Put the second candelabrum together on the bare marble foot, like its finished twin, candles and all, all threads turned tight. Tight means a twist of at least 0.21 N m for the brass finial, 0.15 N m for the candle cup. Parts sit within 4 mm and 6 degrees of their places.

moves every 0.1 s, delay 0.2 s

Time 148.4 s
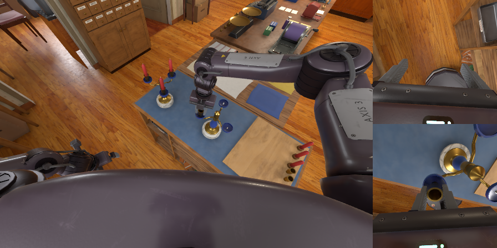C562 R518645347501600500595499468030e573548307 L405658288484595526586500551110e370538235

R501500499500555500500e498502501
R501500499500555500500e498501501
R501500499500555500500e499503501
R501500499500555500500e499501501
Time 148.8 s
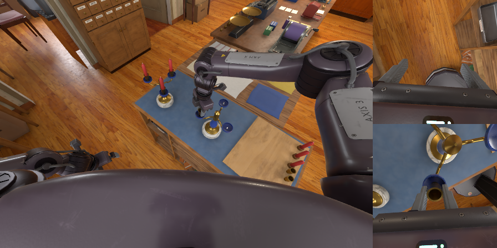C562 R518645347501600500540499409030e573547307 L405658288484595526586500551110e370538235

R501500499500554500500e498500500
R501500499500554500500e499501501
R501500499500555500500e500504499
R501500499500555500500e500502500 Le500502499
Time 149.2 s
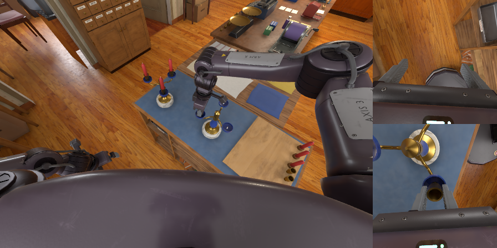C562 R518644347500600499459499409030e573547307 L405658288484595526586500551110e370538235

R501500499500551500511
R501500499500532500500
R501500499500512500500
hold
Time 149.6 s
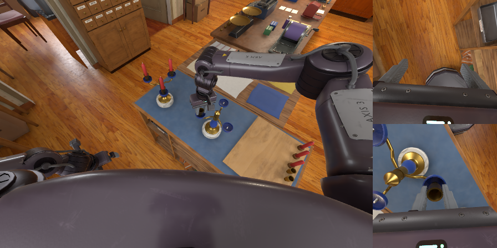C562 R518644348500600499403499477030e574549307 L405658288484595526586500551110e370538235

hold
hold
hold
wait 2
R501499499501477500500e496491502
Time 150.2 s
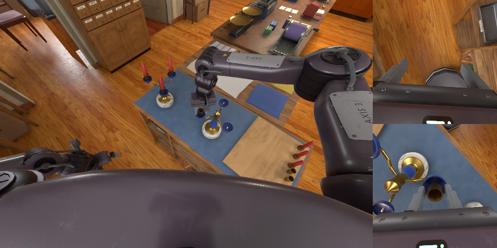C562 R518644347500600499401500487041e574550307 L405658288484595526586500551110e370538234

R501499499501454500500
R501499499500446500500
R501500498500445500500
R501499499500445500500e491484501
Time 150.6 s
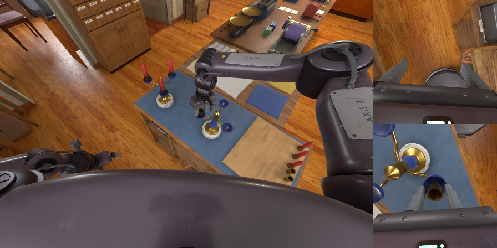C562 R518645347500600500416500446041e573547307 L405659288484595526586500551110e370538235

R501499499500446500500
R501499499500446500500
R501499498500446500500e489485500
R501499499500445500500
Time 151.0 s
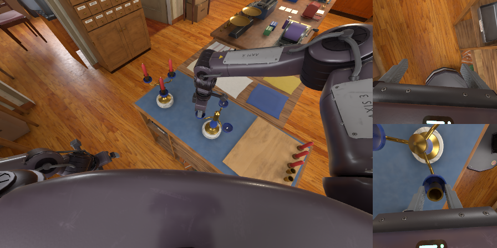C562 R518645347500600499484500401041e570541307 L405658288484595526586500551110e370538235

R501499499500445500500
R501499498500446500500e495496500
R501499499500446500500e499501500
R502500499500446501500e501502500
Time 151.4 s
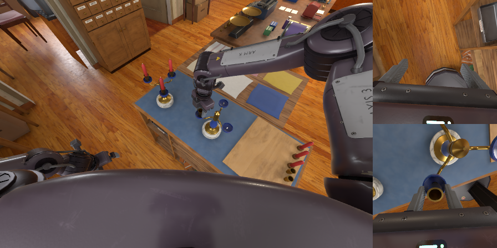C562 R518645347501600500563499422041e566535307 L405658288484595526586500551110e370538235

R502499499500445501500e501501500
R501499499500445500500e498502501
R500499499500445500500e497502501
R500500499500446500500e500501500
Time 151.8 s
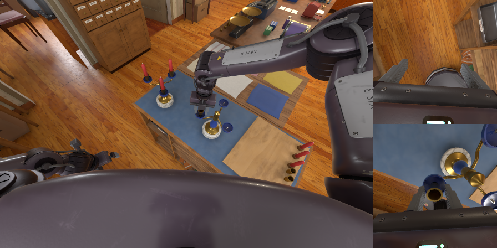C562 R518645347500600500600500494041e567534307 L405658288484595526586500551110e370538235

R501500499501446500500e500501500
R501499499500445500500e500501500
R502499499500445500500e500500500
R501499499500446500500e499500500
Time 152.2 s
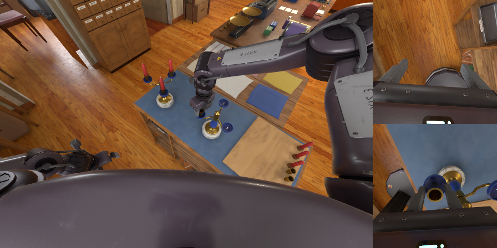C562 R518645347501600501572499569041e567534307 L405658288484595526586500551110e370538235

R501499499500446500500e498499500
R500500498500445500500e499499500
R501499498500445500500e499503501
R501499499500446500500
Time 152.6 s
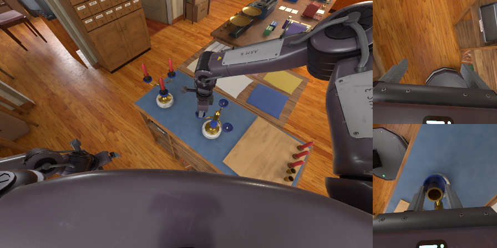C562 R518645348500600501497499600041e567534307 L405658288484595526586500551110e370538235

R501500499500449500460
R500499499500468500500
R501499499500488500500
R501499499
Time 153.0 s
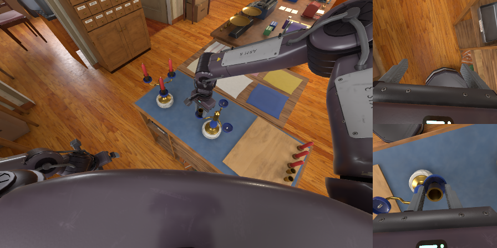C562 R518645347500600500433499574041e565532307 L405658288484595526586500551110e370538235

hold
hold
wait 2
R501500499500523501500
R501500499500547501500
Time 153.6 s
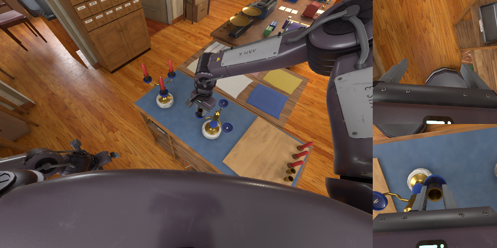C562 R518645347500600500425500567029e565531307 L405658288484595526586500551110e370538235

R501500499500554500500
R501500499500554500500
R501500499500555500500
R501499499500555500500
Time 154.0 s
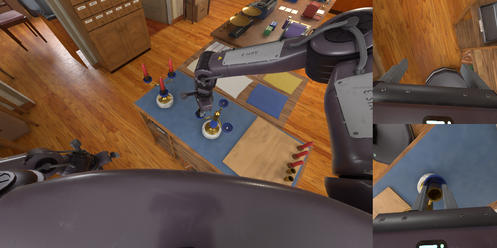C562 R518645347500600500471500596029e568536307 L405658288484595526586500551110e370538235

R501499499500555500500
R501500499501552500500
R501499499501539500500
R501499499500525500500
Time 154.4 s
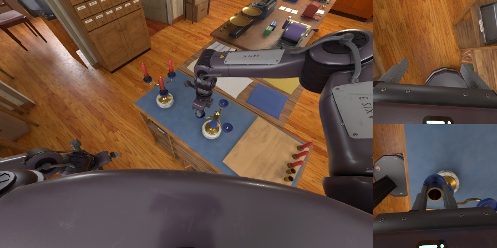C562 R518645347500600500552500585029e571543307 L405658288484595526586500551110e370538235

R501499499500519500500
R501499499500518500500
R501499499500518500500
R501499499500518500500
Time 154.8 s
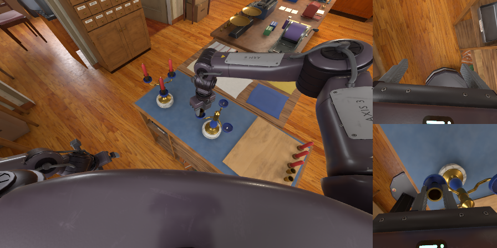C562 R518645347501600500587499550029e573547307 L405658288484595526586500551110e370538235

R501499499500518500500
R501499499500493500500
hold
hold
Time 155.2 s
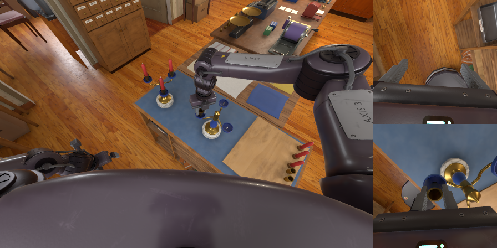C562 R518645347501600500596499529029e573549307 L405658288484595526586500551110e370538235

hold
hold
R501499499500521500500e497498501
R501499499500542500500e497500500
R501499499500549500500e498500501
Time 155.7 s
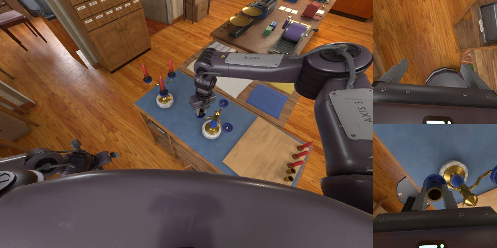C562 R518645347501600500592499540029e573548307 L405658288484595526586500551110e370538235

R501499499501550500500
R501499499501550500500e499500501
R501499499500549500500
R501499499500549500500e497499501
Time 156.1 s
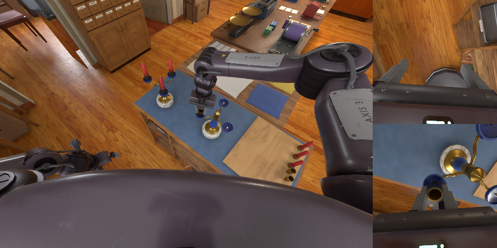C562 R518645347501600500593499463029e573548307 L405658288484595526586500551110e370538235

R501499499501550500500e498498501
R501499499501550500500e498498500 Le500502500
R501499499501550500500e499502501
R501499499500550500500e498502501
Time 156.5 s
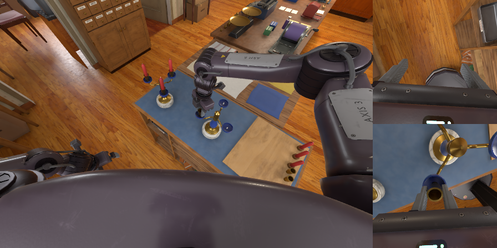C562 R518645347501600500542499409029e573548307 L405658288484595526586500551110e370538235

R501499499500550501500e498498500 Le500501501
R501499499501550500500e498499500
R501499499500548500500e499502501
R501499499500485500500e498499501
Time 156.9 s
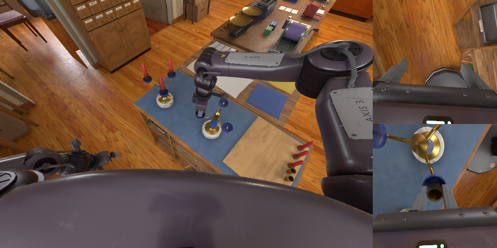C562 R518645347500600499478500403029e573547307 L405658288484595526586500551110e370538235

R501500499500465500500
hold
hold
hold
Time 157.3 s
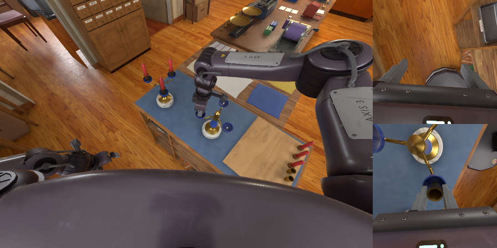C562 R518645347501600500472500404029e573547307 L405658288484595526586500551110e370538235

R502500499500523500500
R502500499501546501500e501504500 Le500501502
R502500499501554501500e502500500
R501499499500550500500e498501501
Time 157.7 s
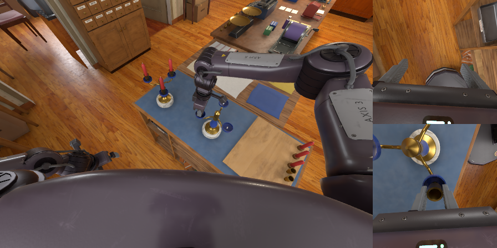C562 R518645347500600500451500413031e573548307 L405658288484595526586500551110e370538235

R501499499500532500500
hold
hold
hold
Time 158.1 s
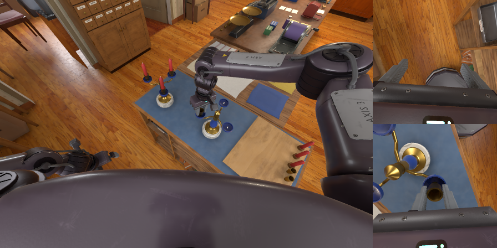C562 R518644347500600500411500454030e574548307 L405657288484595526586500551110e370537235

R501499499500501500511
hold
hold
hold
hold
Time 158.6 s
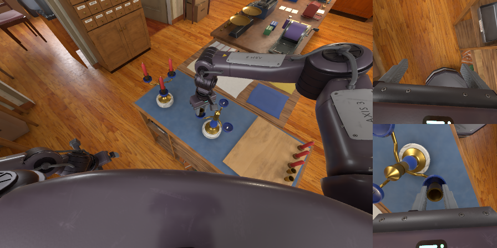C562 R518644347500600500411500455031e574548307 L405657288484595526586500551110e370537235

hold
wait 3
R501489499e498492500
R502478498500499500507e501480499
R506471495e504471497
